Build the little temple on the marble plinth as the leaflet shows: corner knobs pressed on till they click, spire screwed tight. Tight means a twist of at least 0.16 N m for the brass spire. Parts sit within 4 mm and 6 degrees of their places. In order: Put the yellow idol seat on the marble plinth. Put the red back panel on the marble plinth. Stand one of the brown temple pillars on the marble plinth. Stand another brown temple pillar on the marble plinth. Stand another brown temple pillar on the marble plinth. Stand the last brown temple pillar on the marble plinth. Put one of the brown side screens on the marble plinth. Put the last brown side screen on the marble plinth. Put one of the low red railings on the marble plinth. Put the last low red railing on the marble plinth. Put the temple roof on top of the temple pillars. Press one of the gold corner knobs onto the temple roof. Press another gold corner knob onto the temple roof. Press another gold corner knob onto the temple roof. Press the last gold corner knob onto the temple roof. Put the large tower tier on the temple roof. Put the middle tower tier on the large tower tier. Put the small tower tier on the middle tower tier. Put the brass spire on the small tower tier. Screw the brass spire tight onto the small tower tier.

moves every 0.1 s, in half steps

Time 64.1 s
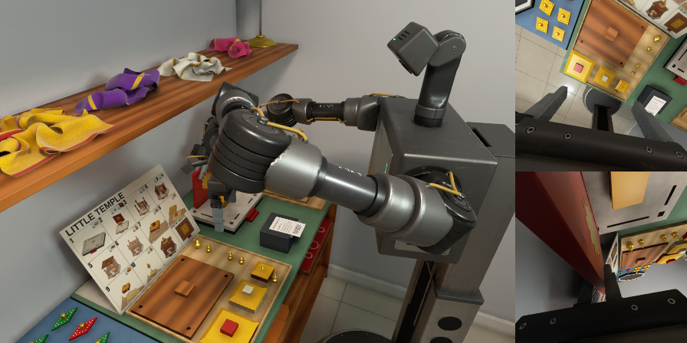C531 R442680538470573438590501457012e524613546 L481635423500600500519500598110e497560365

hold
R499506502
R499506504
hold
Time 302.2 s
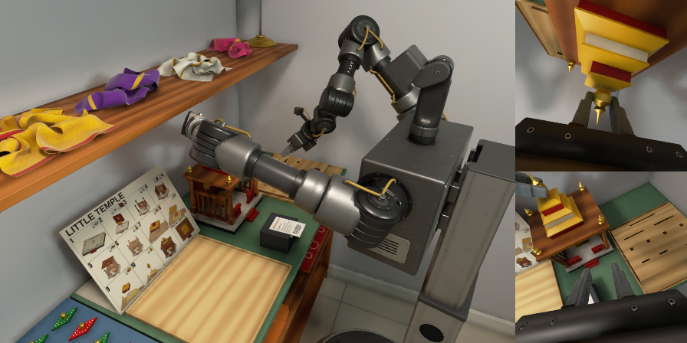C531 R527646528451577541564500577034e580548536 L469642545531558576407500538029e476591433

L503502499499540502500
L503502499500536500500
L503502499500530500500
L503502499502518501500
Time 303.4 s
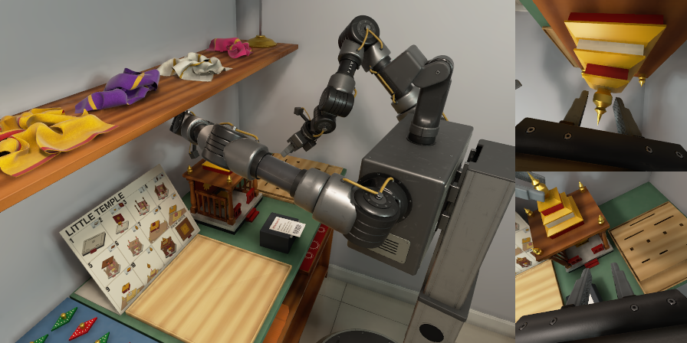C531 R527646528451577541564500577034e580548536 L470643545551558563422500563044e480598444

L497496501500468500500
L498498499500462500500
L498500499500458500500
L497500501500458500500
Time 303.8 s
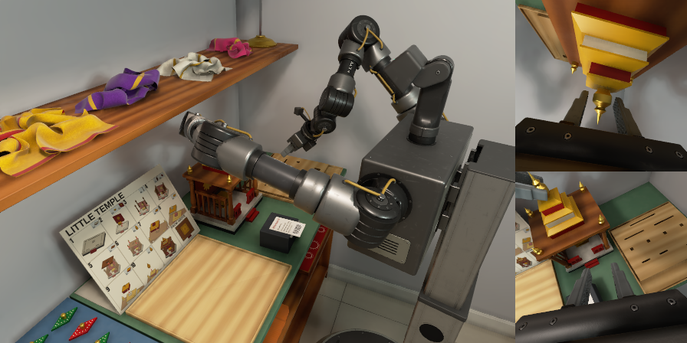C531 R527646528451577541564500577034e580548536 L469643545533558575409500540044e476591433

L496498500500460500500
L496500500500460500500
L497498501500460500500e501476485
L497498501500460500500
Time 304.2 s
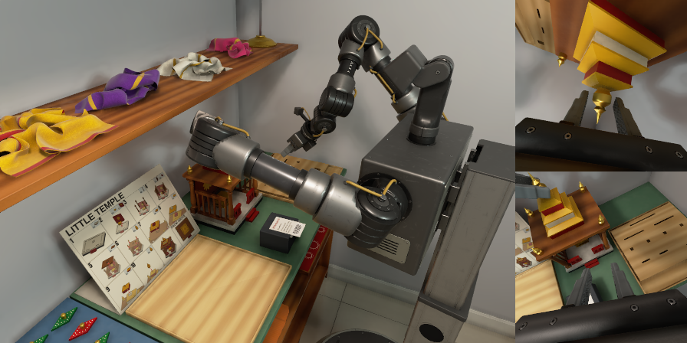C531 R527646528451577541564500577034e580548536 L468642545511558581401500513044e475587428

L498500499500458500500
L498500499500458500500
L496500500499460502500
L496498500499460502500
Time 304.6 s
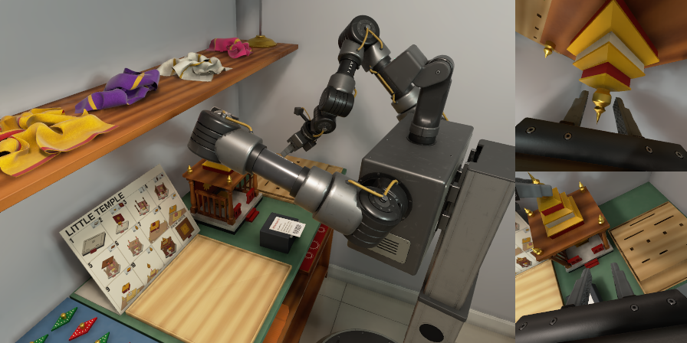C531 R527646528451577541564500577034e580548536 L468642545486558581401500483044e477583429

L498500499500458500500e524476532
L500500500500458500500
L498500499500460500500
L498500499500460500500
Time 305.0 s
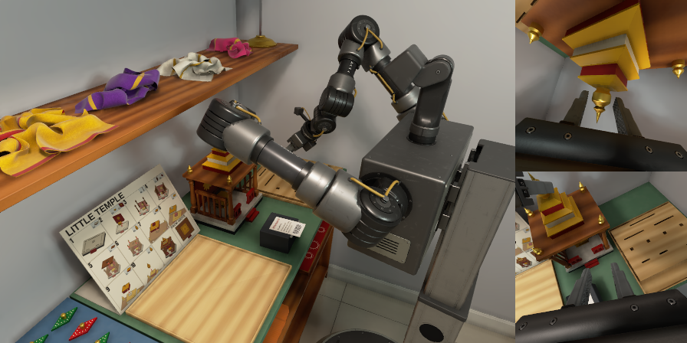C531 R527646528451577541564500577034e580547536 L467642545464557573410501456044e482579436

L496500499500458500500
L497500497497458501500
L499500497497458501500
L499500497500458500500
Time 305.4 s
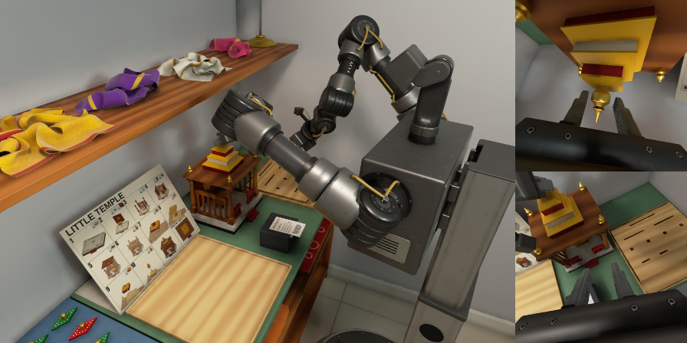C531 R527646528451577541564500577034e580548536 L466642544444558560427500432044e490577448

L499500497500458500500
L497500497498458499500
L499502497498462499500
L499502497500468500500
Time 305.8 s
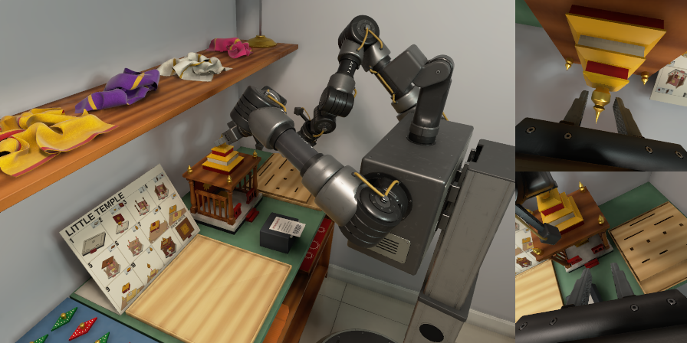C531 R527646528451577541564500577034e580547536 L466642544430558542449501414044e501580460

L501502498500480500500
hold
hold
L498500499499500502482
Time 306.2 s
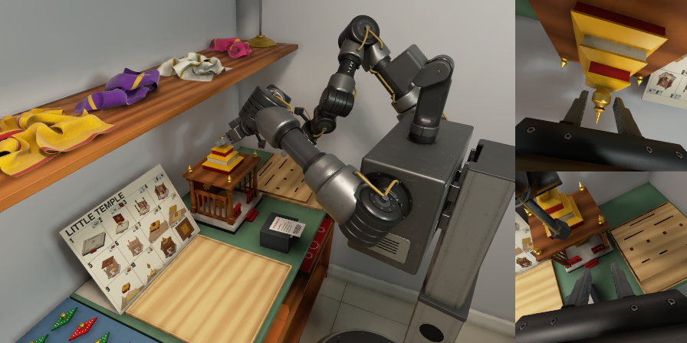C531 R527646528451577541564500577034e580547536 L466642544427558536457501410044e504581464

hold
L500500500500500500500
hold
hold
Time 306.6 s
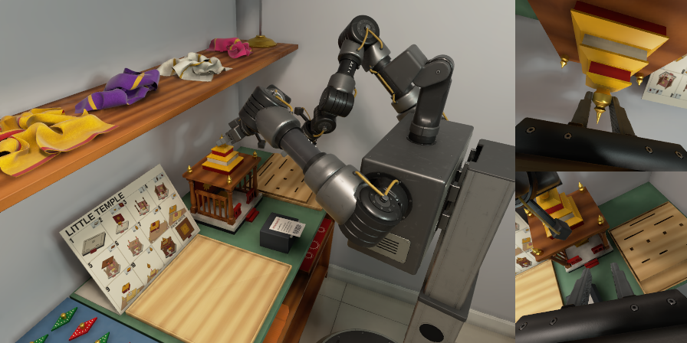C531 R527646528451577541564500577034e580547536 L466642544426558536457500410030e504581464

hold
L500500500500502500494
L500500500500512500500e487488484
L502502501500522500500
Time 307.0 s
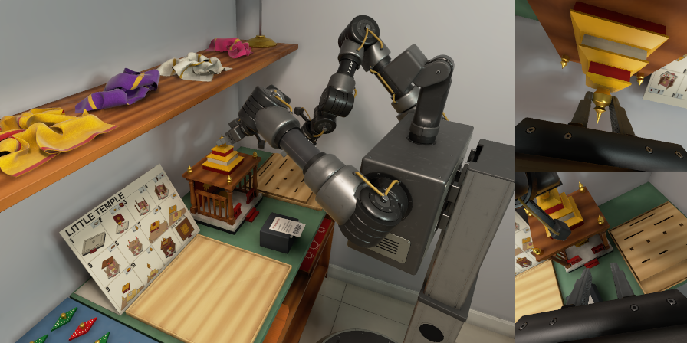C531 R527646528451577541564500577034e580548536 L466642544427557538454500411030e504580463

L500502500500532500500
L502502501500538500500
L502502501498542499500
L502502501498542499500
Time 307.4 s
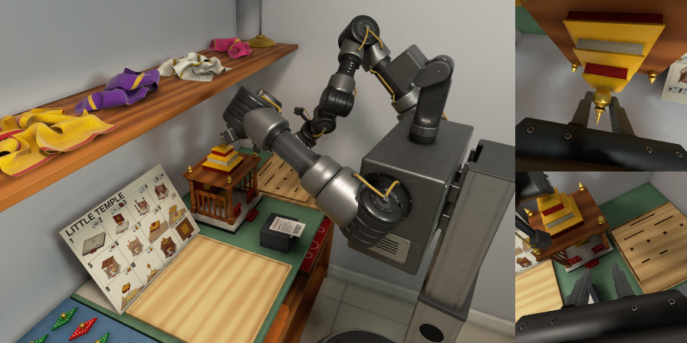C531 R527646528451577541564500577034e580548536 L466642545439557555433500426030e494578452

L502502501500542500500
L502502501500542500500
L502502501498542499500
L502502501498542499500
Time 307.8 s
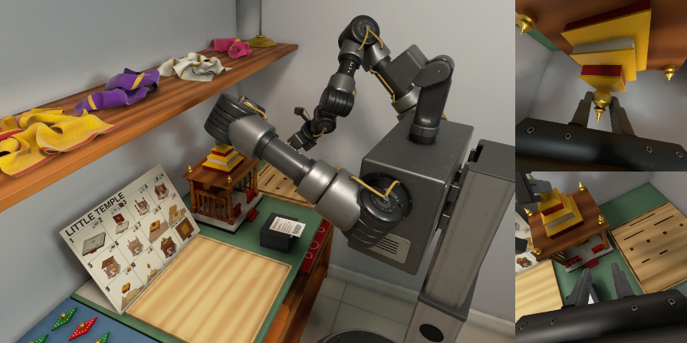C531 R527646528451577541564500577034e580548536 L467642545458557570414500448030e484579439

L504502500500542500500
L504502500500544500500e473512458
L503502499500542500500
L503502499500542500500
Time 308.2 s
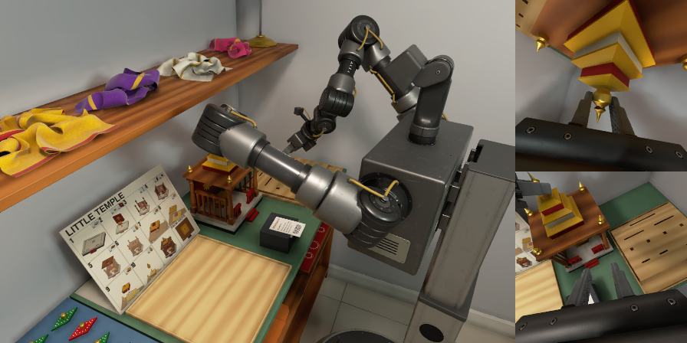C531 R527646528451577541564500577034e580548536 L468642545480557579403500476030e478581431

L504502500500542500500
L504502500500542500500
L503502499500542500500
L503502499500540500500
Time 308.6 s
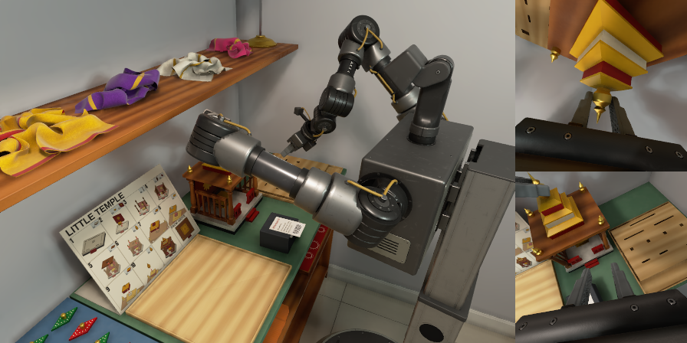C531 R527646528451577541564500577034e580548536 L468642545504557582400500505030e475586428

L504502500499540502500
L504502500499542502500
L503502499498542499500
L503502497500540500500
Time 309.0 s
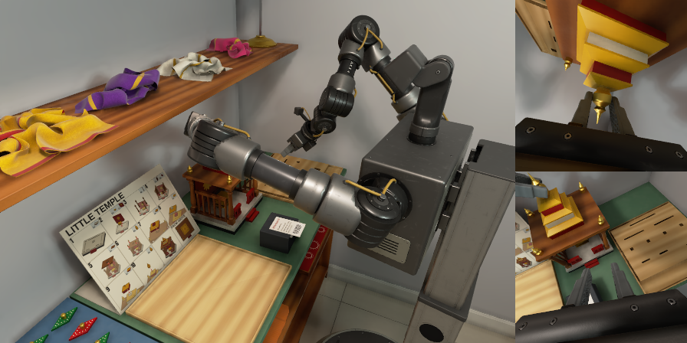C531 R527646528451577541564500577034e580548536 L469642545528558577406500534030e475590431

L505502498500540500500
L503502499499540502500
L503502499499538502500
L504502501500530500500
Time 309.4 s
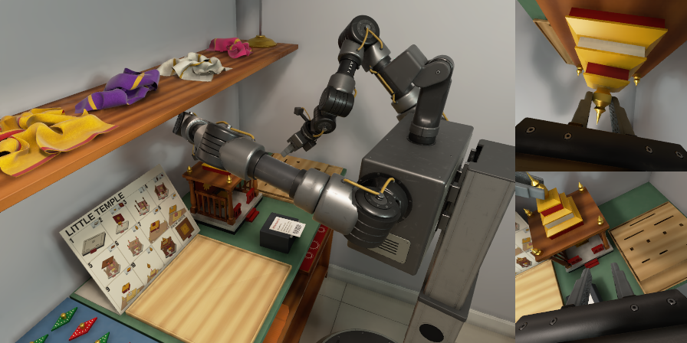C531 R527646528451577541564500577034e580548536 L469642545546558567417500556030e479596441

L504502501500518500500
hold
hold
hold
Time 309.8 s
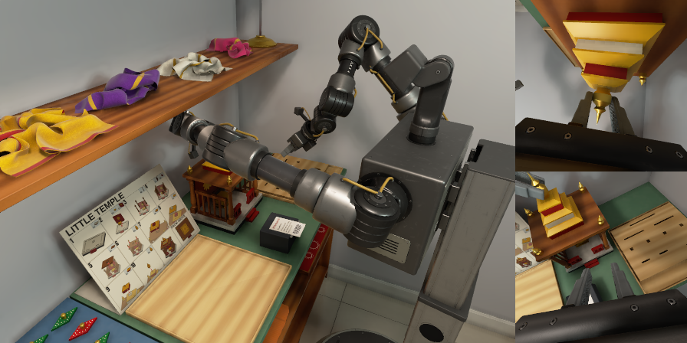C531 R527646528451577541564500577034e580548536 L470642545553558562424500565030e481599445

L500500500500500500514
L500500500500498500500
L500500500500488500500
L500500500500476500500
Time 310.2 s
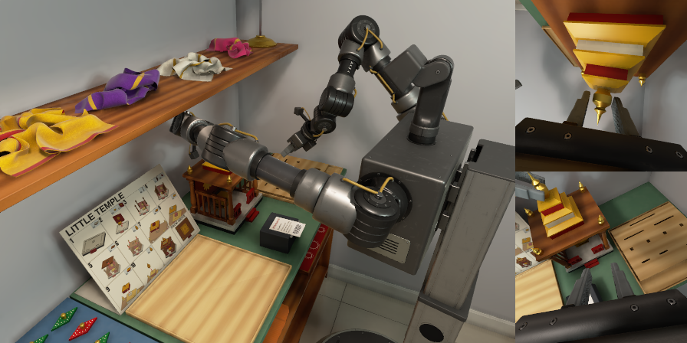C531 R527646528451577541564500577034e580548536 L470643545551558564422500563044e480598443

L498496499500468500500
L498496499500462500500
L497498501499458502500
L497500501500458500500
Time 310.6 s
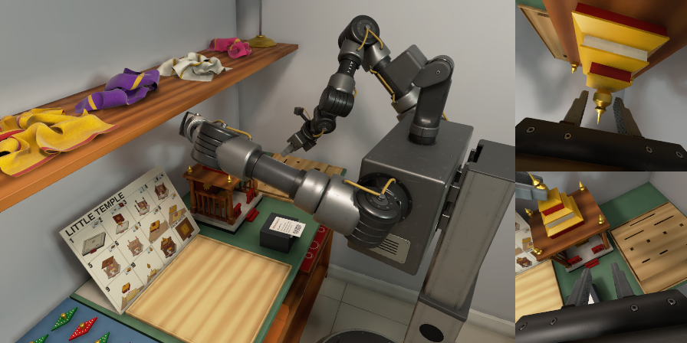C531 R527646528451577541564500577034e580548536 L469642545536557573410500544044e476591433

L496498500500460500500
L496500500500460500500
L496498500500460500500e502474488
L497500501500460500500
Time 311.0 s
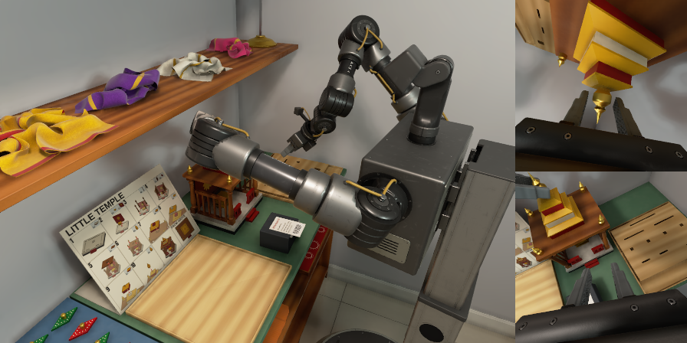C531 R527646528451577541564500577034e580548536 L468642545511558581401500513044e475587428

L497498501500458500500
L497500501500458500500
L498500499500460500500
L498500499499460502500
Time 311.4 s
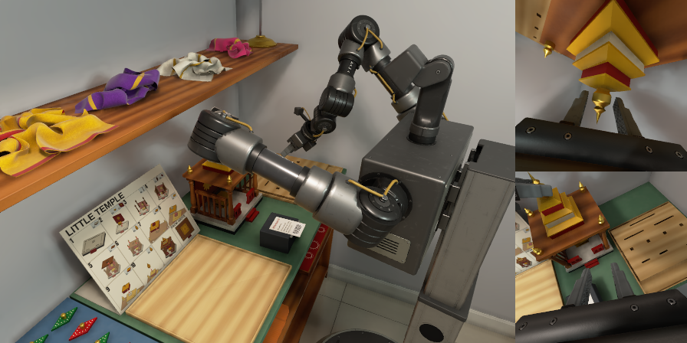C531 R527646528451577541564500577034e580548536 L468642545487557581401501483044e477583429

L496498499499458502500
L498500499500458500500
L498500499500458500500
L498500499498460499500
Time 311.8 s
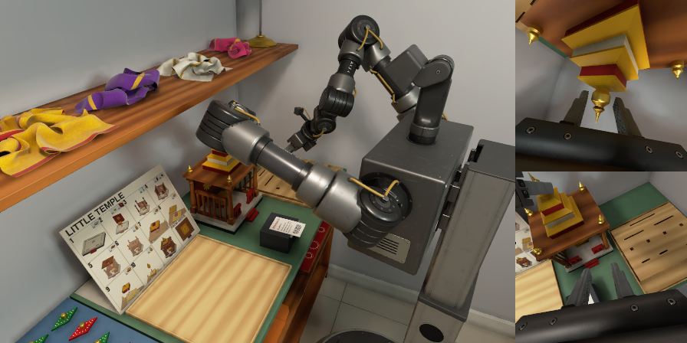C531 R527646528451577541564500577034e580548536 L467642545463557573411500455044e481580436

L498498499498460499500e543482556
L498500499500458500500
L499500497499458502500
L499500497497458501500
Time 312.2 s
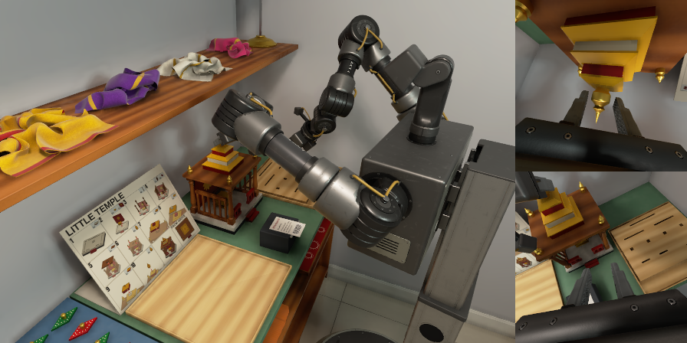C531 R527646528451577541564500577034e580547535 L467642544444557560427501431044e490577448

L497500497498458499500
L499502497500458500500
L499502497500462500500
L501502498500468500500
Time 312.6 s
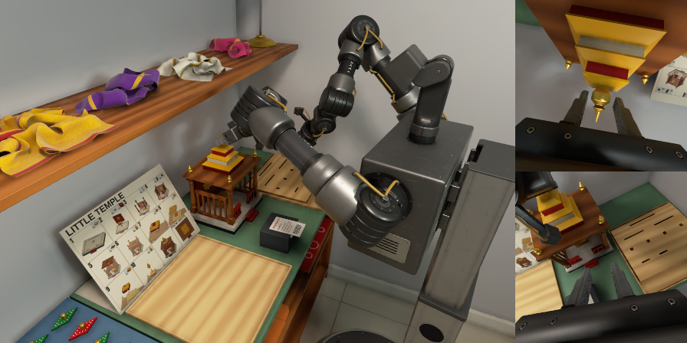C531 R527646528451577541564500577034e580547535 L466642544430558542449501414044e501580460

L501502498498482499500
hold
L499500497500498500500
L498500499500498500481
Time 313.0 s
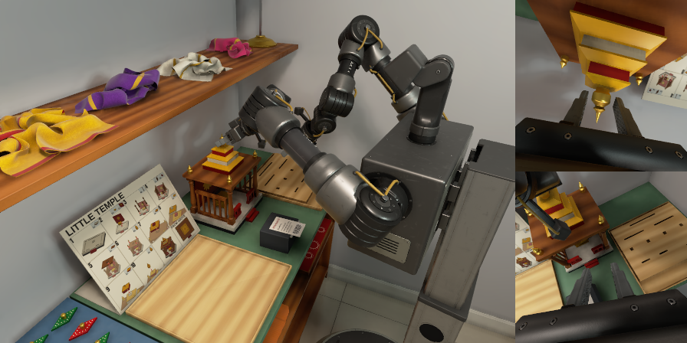C531 R527646528451577541564500577034e580547536 L466642544427558536456500410044e504581464

hold
hold
hold
L501500498500502500500
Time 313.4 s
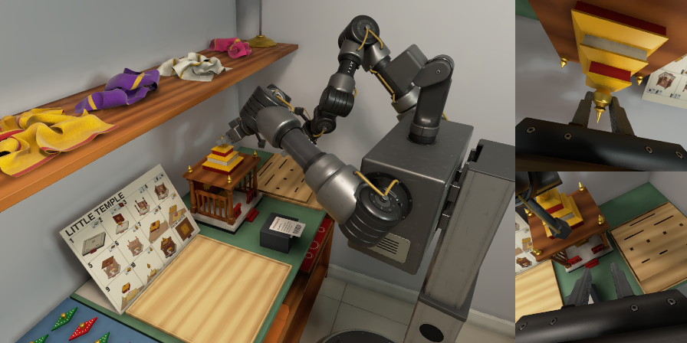C531 R527646528451577541564500577034e580547536 L466642544426558535457500410029e505581464

L501502498500512500500
L500502500500524500495
L500502500500534500500
L502502501500538500500
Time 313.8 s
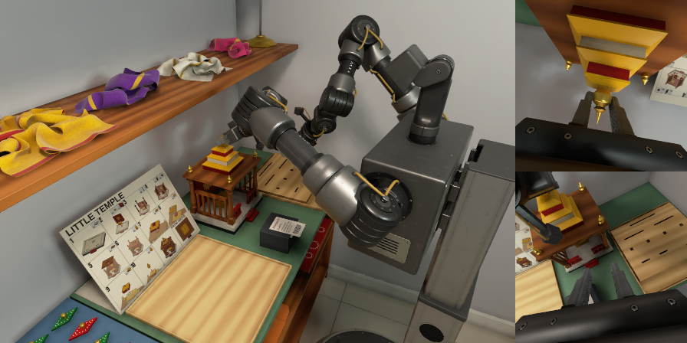C531 R527646528451577541564500577034e580547536 L466642544432558546444500417029e498579458

L502502501500542500500e449484436
L502502501498542499500
L503502499498542499500
L503502499500542500500
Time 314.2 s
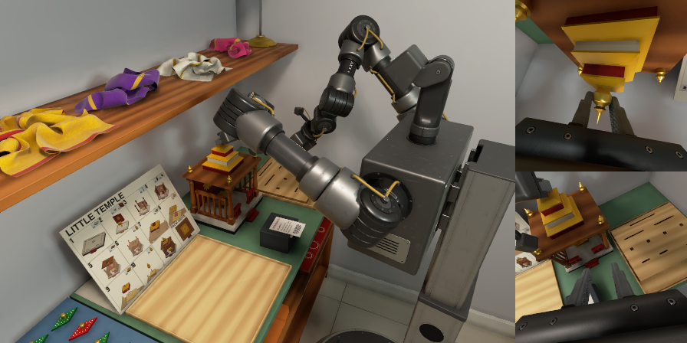C531 R527646528451577541564500577034e580548536 L467642545448558563423500436029e489577445

L502502501500542500500
L502502501500544500500
L504502500500542500500
L503502499500542500500
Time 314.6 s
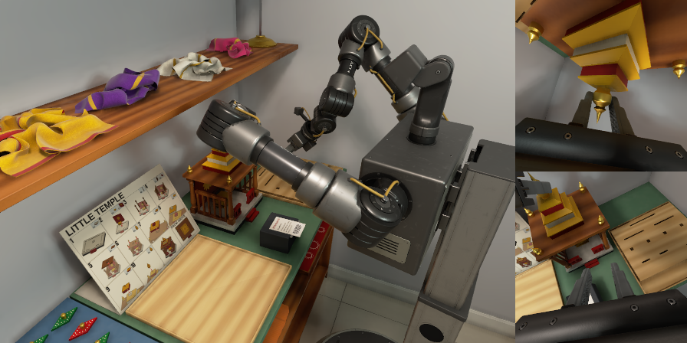C531 R527646528451577541564500577034e580548536 L467642545466557575409500458029e480580434

L504502500498542499500
L503502499497542501500
L503502499500542500500
L503502497500542500500
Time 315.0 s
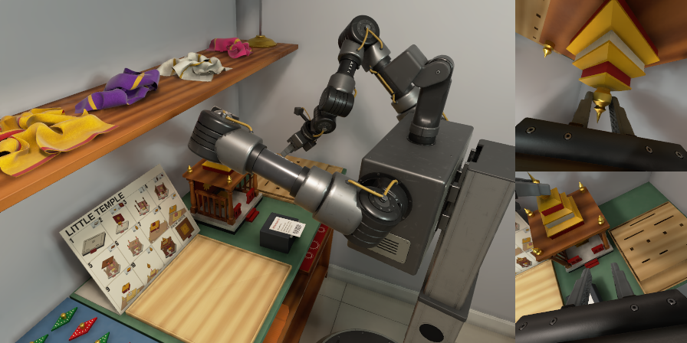C531 R527646528451577541564500577034e580548536 L468642545489558581401500486029e476584428

L503502497500542500500
L504502500500542500500
L504502500500542500500
L504502500499540502500
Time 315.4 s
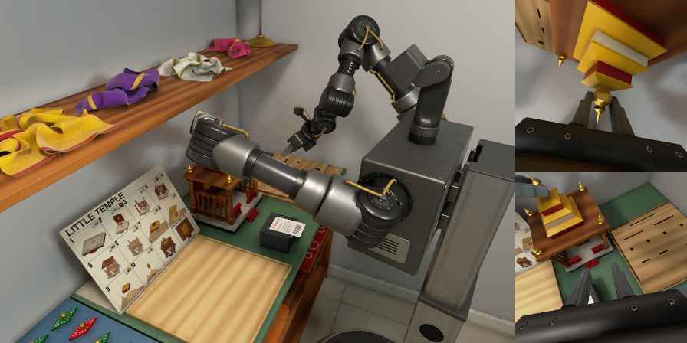C531 R527646528451577541564500577034e580548536 L469642545517558580402500520029e475588428

L503502497499540502500
L503502497500542500500
L503502497500542500500
L503502499500540500500
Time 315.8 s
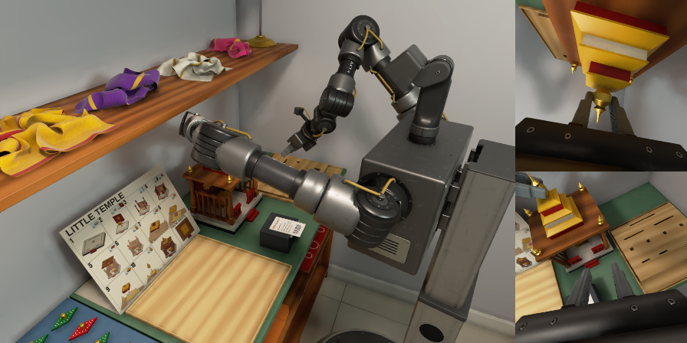C531 R527646528451577541564500577034e580548536 L469642545536558573410500544029e477593435

L503502499500536500500
L504502500499530502500
L504502500499518502500
L502502501
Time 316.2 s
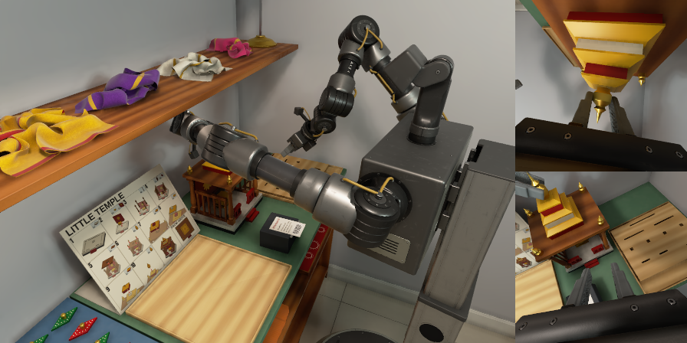C531 R527646528451577541564500577034e580548536 L470642545552558563423500564029e481598445

hold
hold
hold
L500500500500500500514
